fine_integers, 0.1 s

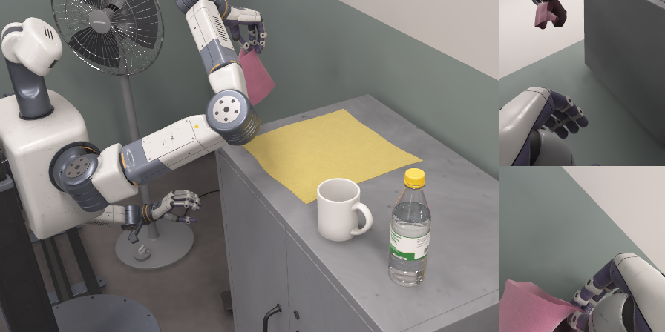R 575 -122 1067, 23 -6 -97, 97 0 23, 0, tips 16 37 125, 21 52 126, 5 52 126, -12 47 122, -27 49 110. L 468 107 466, 76 -57 -32, -16 31 -94, 46, tips 15 -16 124, 21 -77 125, 4 -78 125, -12 -78 122, -27 -80 110. Base. Camera -264 -1390 1689, 45 71 -54, 82 -57 -6
57509,-12185,106698,20762,20653,1809,0,1552,3746,12454,2065,5193,12595,495,5214,12559,-1232,4728,12194,-2721,4892,10957,46761,10746,46607,-8104,19957,-13288,4610,1494,-1635,12410,2095,-7719,12515,412,-7771,12542,-1242,-7810,12171,-2723,-7983,10958,0,0,0

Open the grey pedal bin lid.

57515,-11460,106423,20660,20814,1778,0,1918,7027,10870,1925,3228,11673,459,4275,12048,-1230,4798,12190,-2709,4933,10955,46698,10590,46587,-8108,20024,-13151,4592,1509,-1629,12409,2092,-7773,12486,413,-7727,12590,-1247,-7828,12166,-2721,-7987,10956,2,-2,0
